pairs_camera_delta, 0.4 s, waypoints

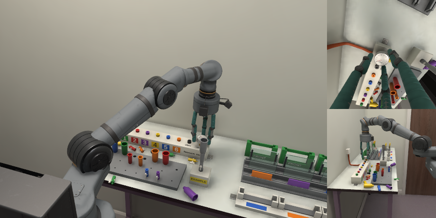R 161 119 1261, -3 86 50, 70 38 -61, 54. Base. Camera 1641, 2 -87 -50

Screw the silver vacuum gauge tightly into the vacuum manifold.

position x=+0 y=+0 z=+0 rotation rx=+1.3 ry=-40.9 rz=-23.7
